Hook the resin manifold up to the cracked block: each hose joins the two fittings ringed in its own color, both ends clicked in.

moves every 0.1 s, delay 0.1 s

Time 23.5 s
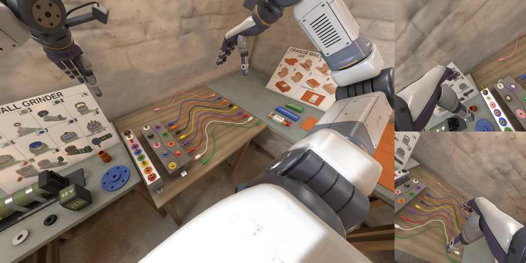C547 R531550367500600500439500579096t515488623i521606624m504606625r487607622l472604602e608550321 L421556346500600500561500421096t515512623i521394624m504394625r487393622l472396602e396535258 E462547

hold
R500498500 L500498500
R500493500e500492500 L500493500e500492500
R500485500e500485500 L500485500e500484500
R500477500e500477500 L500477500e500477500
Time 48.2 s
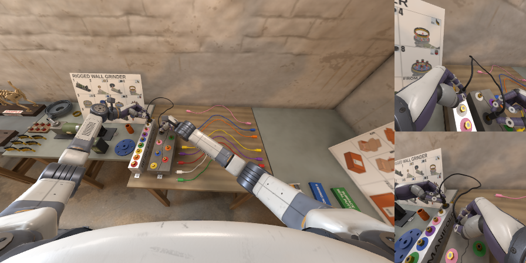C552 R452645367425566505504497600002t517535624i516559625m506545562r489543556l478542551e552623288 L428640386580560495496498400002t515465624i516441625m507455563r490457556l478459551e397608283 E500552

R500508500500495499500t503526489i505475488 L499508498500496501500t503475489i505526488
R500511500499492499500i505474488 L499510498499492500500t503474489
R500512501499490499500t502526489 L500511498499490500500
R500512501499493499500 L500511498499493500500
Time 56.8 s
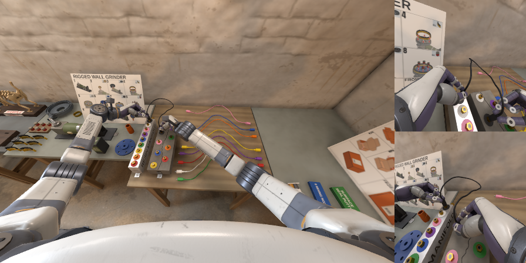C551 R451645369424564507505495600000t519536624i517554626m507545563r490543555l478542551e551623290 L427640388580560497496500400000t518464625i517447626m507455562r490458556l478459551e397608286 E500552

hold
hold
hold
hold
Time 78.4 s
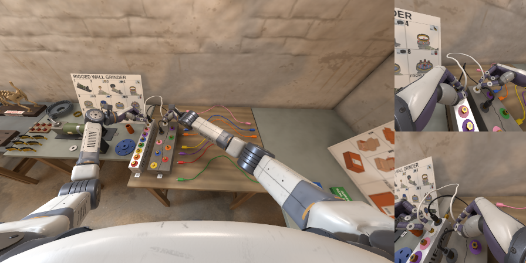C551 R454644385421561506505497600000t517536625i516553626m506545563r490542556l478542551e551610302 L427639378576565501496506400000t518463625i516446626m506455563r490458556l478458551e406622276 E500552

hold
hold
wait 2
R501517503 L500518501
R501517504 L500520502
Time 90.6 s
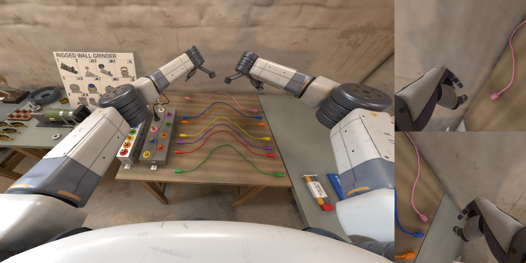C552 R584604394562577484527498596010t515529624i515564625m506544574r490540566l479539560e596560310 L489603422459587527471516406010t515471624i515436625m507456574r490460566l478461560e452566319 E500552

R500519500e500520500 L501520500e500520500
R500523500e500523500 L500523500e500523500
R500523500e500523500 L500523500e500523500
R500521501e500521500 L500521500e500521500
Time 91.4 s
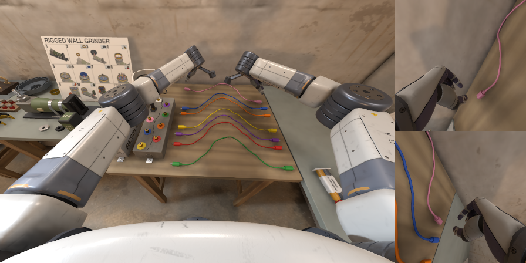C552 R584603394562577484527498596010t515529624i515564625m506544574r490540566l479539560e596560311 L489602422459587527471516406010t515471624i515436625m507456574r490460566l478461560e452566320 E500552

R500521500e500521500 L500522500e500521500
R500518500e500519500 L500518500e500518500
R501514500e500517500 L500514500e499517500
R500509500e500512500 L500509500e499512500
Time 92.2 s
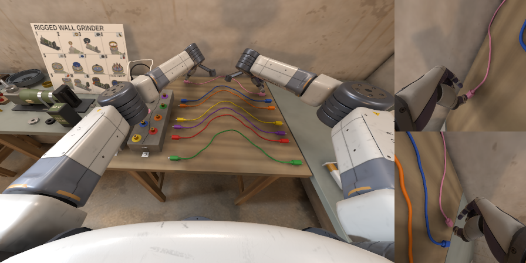C552 R584601394562577484527498596010t515529624i515564625m506544574r490540566l479539560e596560311 L489600422459587527471516406010t515471624i515436625m507456574r490460566l478461560e452565320 E500552

hold
R500503500 L500503500
R500505500500501500500 L499504499
R500507499 L499507499
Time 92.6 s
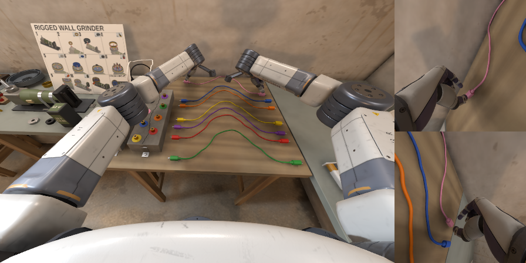C552 R584602394562577483528498596010t515529624i515564625m506544574r490540566l479539560e596560311 L489601422459587527471516406010t515471624i515436625m507456574r490460566l478461560e452565320 E500552

R500509500 L499509500
R500511500 L499511500
R501512500 L500511500
R500511500 L500511500
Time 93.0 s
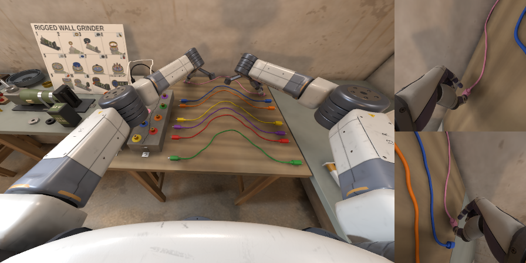C552 R584606394562577483528498596010t515529624i515564625m506544574r490540566l479539560e595562311 L489606422459587527471516406010t515471624i515436625m507456574r490460566l478461560e451567319 E500552

R500509500 L500510500499499500500
R500507500 L500507500
hold
L500503500
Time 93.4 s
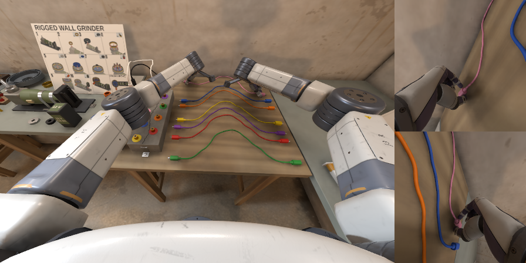C552 R584608394562577483528498596010t515529624i515564625m506544574r490540566l479539560e595563311 L489607422459587526472515405009t514470624i515436625m507456574r490460566l478461560e453568319 E500552

R500502501t500504500i500495500 Lt501496500i500505500
hold
Rt501504500i501495500 Lt501495500i500505500
Rt501504500i501494500 Lt502495500i501505500
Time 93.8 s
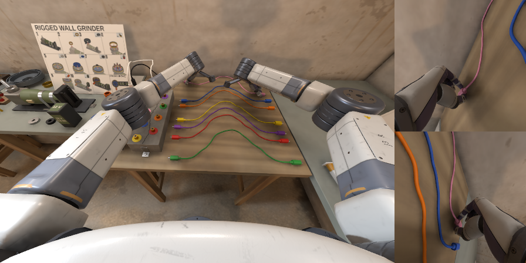C552 R584608394562577483528498596005t514532624i515561626m506544574r490540566l479539560e595563311 L489608422459587526472515405005t513467624i515439626m507456574r490460566l478461560e453568319 E500552

Rt501504500i501494500 Lt502497499i500503499
Rt501500500i500497499 Lt503492498i502509497m500500498r500500498l501500498
R500502500t501505498i501492497m500500499r500500499l500501499 Lt503487496i502513495m500500497r500500497
Rt501511496i502488495m500500497r500500497l500500497 Lt503486495i502514495l501500497
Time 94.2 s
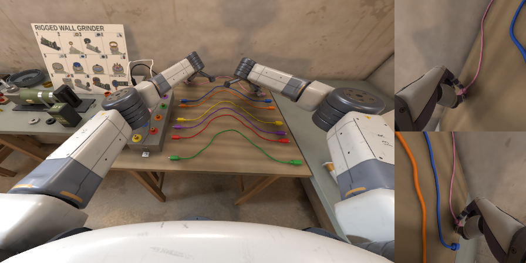C552 R584608394562577483528498596004t515533624i516559626m506544574r490540566l479539560e595563311 L489608422459587526472515405003t513467624i516441625m507456572r490460564l479461558e453568319 E500552

Rt502514495i503485494l501500497 Lt503485495m500500497r500500497
Rm500500497r500500497l501500497 Lm500500497r500500497l501500497
Ri502486495m500500497r500500497l501501497 Lm500500497
Rm500500497 Lm500500497r500500497l500500498
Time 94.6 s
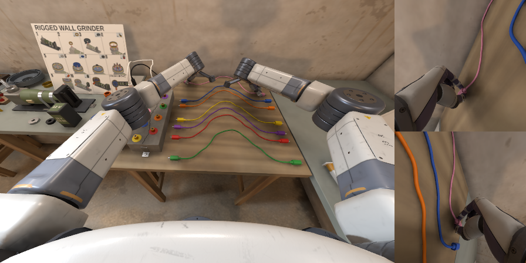C552 R584608394562577483528498596002t515534624i516558625m506544570r490540562l479539555e595563311 L489608422459587526472515405002t513466624i516441625m507456569r490460561l480461555e453568319 E500552

Rm500500497r500500497l500500498 Lm500500497l500500498
Rt501512497i502488496m500500497r500500497l500500498
R500500500t501513496i502486495m500500497l500500498 L500501501m500500497r500499498l500499498
R500497500m500500497r500501497l500501498e500495500 L500498501e499496500
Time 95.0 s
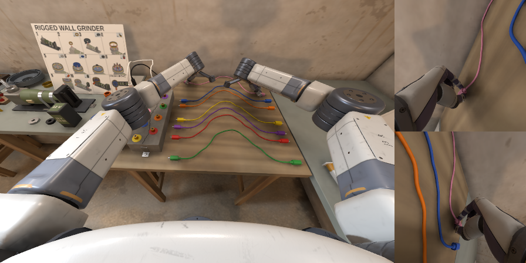C552 R584608394562577483528498596002t515534624i516559625m506544567r490540559l479540553e595563311 L489608422459587526472515405002t513466624i516441625m507456565r490460558l479460553e453568319 E500552

R500491501t501511497i502488496m500500497e500489500 L500492500e498491500
R500484501t501507499i501492498m500500497l500501499e499483500 L500484500t503488496i502511496m500499498r500499498l500499499e498485500
R500479500t501505499i501494498r500502499l500501499e500481500 L500478500t502492498i501507498e500481499
R500475499m500501500r499502500l500501500e500478500 L500475500t502494499i501506499m500500499r499498499e500478500
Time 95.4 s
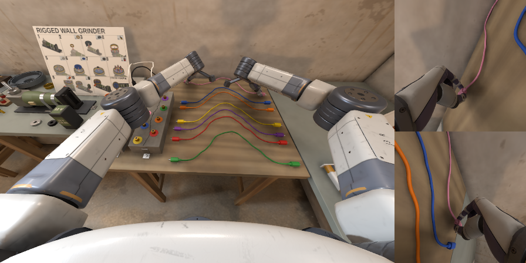C552 R584607394562577483528498596003t515533624i516559625m507544564r490542557l478541551e595563311 L489607422459587526472515405003t514466624i516441625m507455563r490459556l478459552e452569319 E500552

R500478500t501506498m500500501e500480500 L500478500m500500501e499480500
R500481500r500500501l500500501e500482500 L500482500r499499501l500500501e499483500
R500484500e500485500 L500484500r500500501e500485499
R500481500e500481500 L500481500e500481500
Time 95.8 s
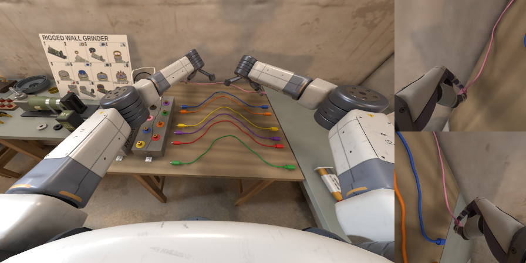C552 R584606394562577483528498596003t515533624i516559625m507544565r490542558l478541552e595562311 L489606422459587526472515405004t515467625i516441626m507455564r490458557l478459552e452567319 E500552

R500481500e499480500 L500480500e499479499
R500480500e499480500 L500480500e499479499
R500479500e499480500 L500480500e500480499
R500477500e500477500 L500478500e499478500
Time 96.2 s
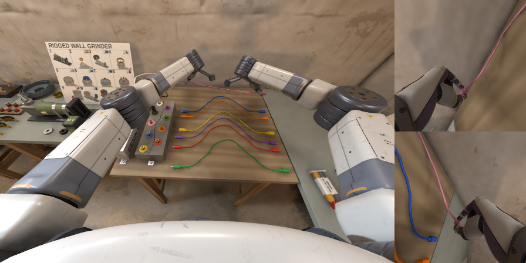C552 R584607394562577483528498596003t515533624i516559625m507544565r490542558l478541552e595564311 L489606422459587526472515405004t515467625i516441626m507455564r490458557l478459552e452569319 E500552

R500480500e500479500 L500480500e499480500
R500484500e500484500 L500484500e500483499
R500483500e499483500 L500482500e500482500
R500482500e500481500 L500481500e500481500
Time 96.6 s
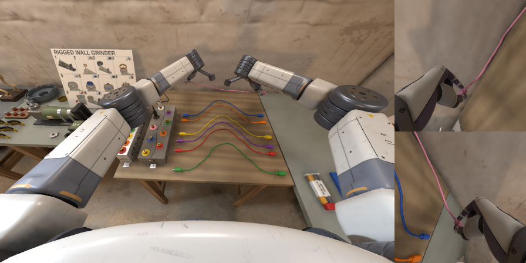C552 R584607394562577483528499596003t515533624i516559625m507544565r490542558l478541552e595562311 L489606422459587526472515405004t515467625i516441626m507455564r490458557l478459552e452567319 E500552

R500479500e500479500 L500479500e499479499
R500479500e500479500 L500479500e500479499
R500480500e500480500 L500480500t500493498i501507498m500501501e500480500
R500482500e500482500 L500482500e500483499
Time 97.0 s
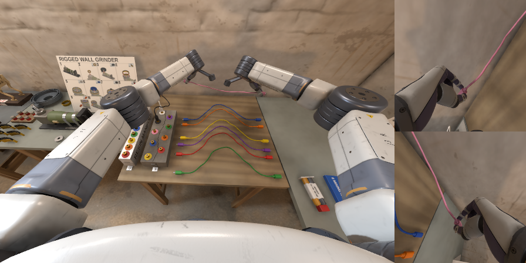C552 R584607394562577483528498596003t515533624i516559625m507544565r490542558l478541552e595562311 L489606422459587526472515405004t514467625i516441626m507455564r490458557l478459552e452567319 E500552

R500480500e500480500 L500480500e499480500
R500481500e500481500 L500481500e500482499
R500480500e500480500 L500480500e500480499
R500478500e500479500 L500479500e500478499
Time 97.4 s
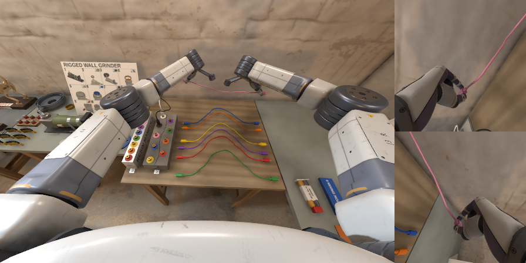C552 R584607394562577483528498596003t515533624i516559625m507544565r490542558l478541552e595562311 L489606422459587526472515405003t514466624i516441626m507456565r490458557l478459552e452568319 E500552

R500477500e500477500 L501477500e499476500
R500480500e500480500 L500481500e499480500
R500484500e500484500 L500484500e500484499
R500485500e500484500 L500484500e500484499
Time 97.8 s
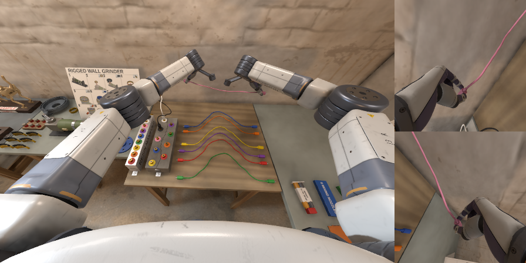C552 R584607394562577483528498596003t515533624i516559625m507544565r490542558l478541552e595563311 L489606422459587526472515405003t514466624i516441626m507456565r490458557l478459552e452568319 E500552

R500487500e499483500 L500486500e500483499
R500490500e499486500 L500490500e500487499
hold
hold
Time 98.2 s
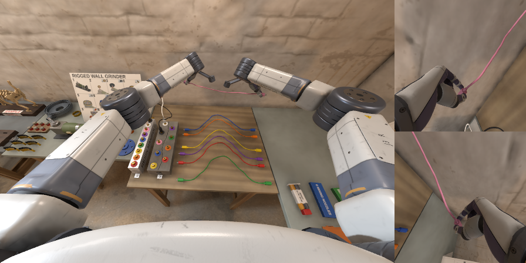C552 R584609394562577483528498596003t515533624i516559625m507544565r490542558l478541552e595563311 L489608422459587526472515405003t514466624i516441626m507456565r490458557l478459552e453568319 E500552

hold
hold
hold
R500499499
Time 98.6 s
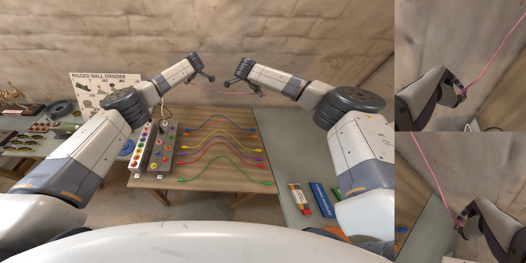C552 R584608394562577483528498596003t515533624i516559625m507544565r490542558l478541552e595563311 L489608422459587526472515405003t514466624i516441626m507456565r490458557l478459552e453568319 E500552

hold
hold
L500500500
R498500499500500501500t502508498i501493498 L499500499500500499500t501492498i501508497
R494499497501500504500t502509497 L496499497499500496500i501509497m500499499
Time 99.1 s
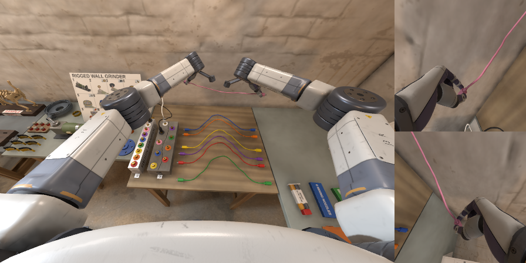C552 R584608394562577483528499596003t515533624i516559625m507544565r490542558l478541552e595563311 L489608422459587526472515405003t514466624i516441626m507456565r490458557l478459552e452568319 E500552

R487497495502499509500m500500499r500501499l500500499 L492498494498500492500r500500499l501500499
R481496493502499513500 L487497492497500487500t501491497r500499499
R474495490502498516500i501492498m500501499 L484497489496499484500m500500499
R466496487503498519500 L480497486495499481500
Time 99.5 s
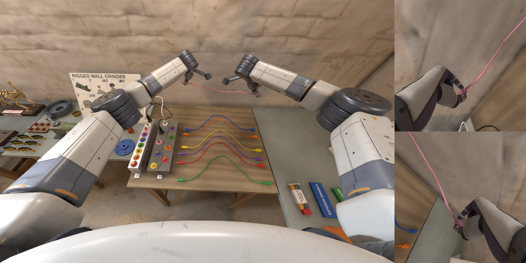C552 R576608391549586486527500596003t515534624i516560626m507545564r490543557l478541551e598563309 L485607419473594523474516405003t514466624i516441626m507455564r490457557l479459552e441571319 E500552

R459496484503497520500t500507498r499500499 L477497483495499480500
R453496482503497520500e505503497 L474496480496499481500t502490497i502510497r500500499
R449496481502498519500 L472497478496499482500t501491498i501508497l500499499
R446496481502498518500 L471498478495499482500i501509497
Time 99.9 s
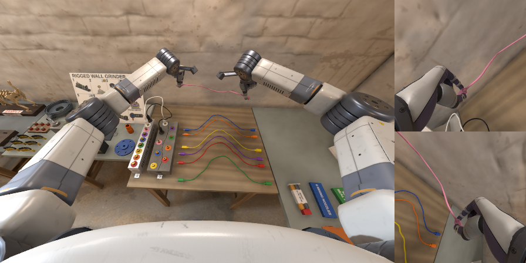C552 R555607384522597492522503597003t515534623i516560626m507545563r489543556l478541551e601565307 L475606410501599516481516403003t514467624i516441625m507455563r490457556l478458551e422577315 E500552

R446497481502498517500i502491497m500500499 L472498478495499483500t502489497i502511496
R447497481503498517500 L472498478495499484500t502486496i502512496
R447499481502498517500 L473499478496500484500t501491497i501508497m499500499e462509478
R447499481502498516500 L473500478496500484500t501490497i501509497
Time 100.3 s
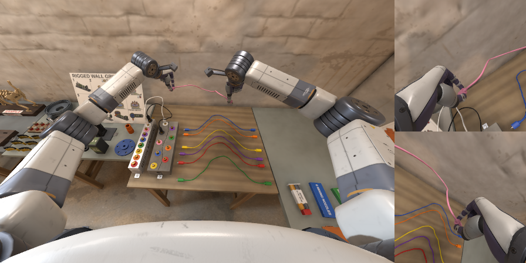C552 R532606376499600496519504598003t515534624i516559626m507545563r489543556l478541551e598570308 L465606401523597511485514402003t513466624i516441625m507455563r490457556l478458551e406582307 E500552

R446499481502498517500e488511504 L472500478496499483500t501491498i501508498
R446499481503498517500e489512503 L471501478496499483500
R446500481503498517500e487514503 L471501478495499483500t502492498
R447501480502497517500e484517503 L473501478495500484500
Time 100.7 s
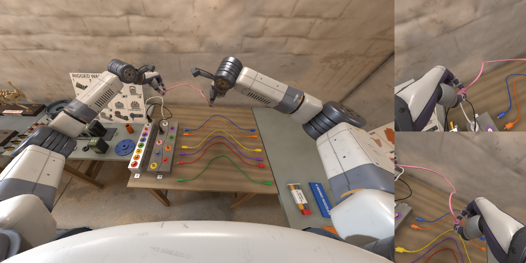C552 R513605370479598499516504599003t515534624i516559626m507545563r489543556l478541551e593575310 L455606393542591506489512401003t513466625i516441626m506455562r490457556l478458551e393586296 E500552

R448501481502497517500e483518502 L473501478496500484500
R447501481502498517500e481520502 L472502478496499483500
R446501481503498517500e478520502 L472502477496499483500
R446501481503498516500e477521501 L472502477496499484500
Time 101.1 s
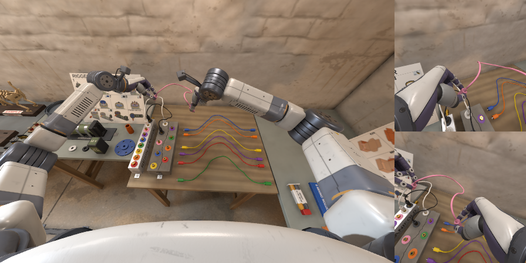C552 R491605363457590501512504599003t515534624i516559626m507545563r489543556l478541551e585582311 L445606384561579502492509401003t514466625i516441626m506455562r490457556l478458551e383589284 E500552

R446503481503498517500e476523499 L472502478496500483500
R447505481503498518500 L473505478495500482500
R450511482503497519500t501508498i501491497 L474510479495499482500
R452521483503497519500 L475519480495499482500
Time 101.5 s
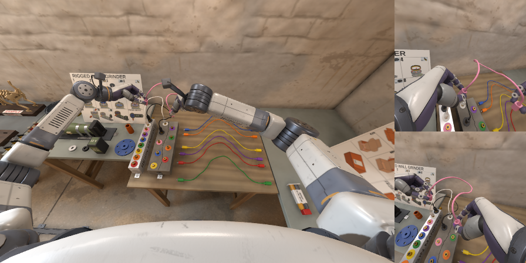C552 R466608354434575503507502600003t515534624i516559626m507545563r489543556l478541551e575593310 L434608374580560498495503400003t514466625i516441626m506455562r490457556l478458551e377592272 E500552

R458532485502498517500t501510497i501489496e481538482 L479528482496499484500
R465543487502499512500t502513496i502487495e482536480 L483537485497500488500
R473548490501499507500t502514496i502486495e484532480 L488542489498500493500
R483550494t502516495i503484495e488528481 L493543493499500496500
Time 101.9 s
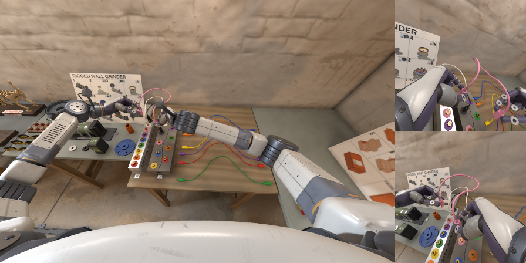C552 R452625350424565503504501600003t515534624i516558625m507545563r489543556l478541551e568607302 L428622369588547497496500400003t514466625i516441626m506455562r490457556l478458551e378600265 E500552

R492544498t502518494i503483494e494521484 L497538497
R499538499t501516495i502484494e498516487 L499533499
R500531499t501510497i500489496l501501499e499512489 L500527500
R501522500t501507498i500492497e499508493 L500519500500500501500
